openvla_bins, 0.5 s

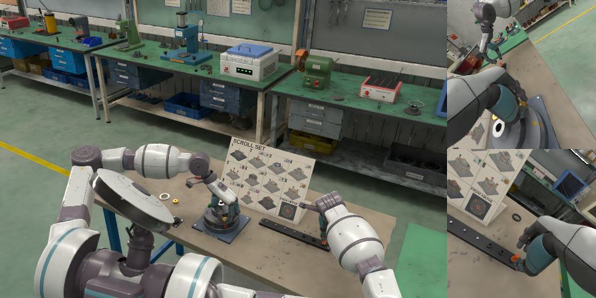R 407 332 1482, 0 87 50, 51 -43 75, 28, tips 21 34 153, 33 82 154, 9 82 154. L 5 284 1548, 1 87 49, -92 -19 35, 11, tips 24 -41 152, 34 -73 155, 8 -73 154. Base. Camera 1104, 0 -87 -50

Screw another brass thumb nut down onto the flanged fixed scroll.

128 128 128 128 128 128 60 128 128 128 128 128 128 128 128 128 128 128 128 128 143 138 0 127 128 128 128 128 128 128 128 128 128 128 128
